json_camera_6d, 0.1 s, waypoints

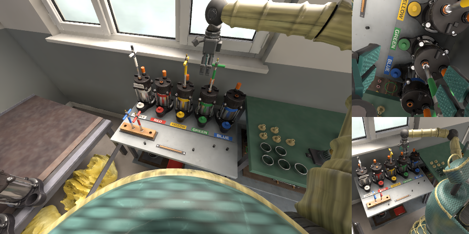R 159 -258 667, 1 65 76, 29 -73 62, 90. Base. Camera 822, 0 -64 -77
{"arm": {"position": [0.159, -0.258, 0.667], "rotation": [-0.958, -0.216, 0.190, 0.288, -0.732, 0.618], "gripper": 0.090}, "base": [0.000, 0.000, 0.000]}

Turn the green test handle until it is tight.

{"arm": {"position": [0.177, -0.299, 0.670], "rotation": [-0.944, -0.251, 0.214, 0.330, -0.723, 0.607], "gripper": 0.090}, "base": [0.000, 0.000, 0.001]}
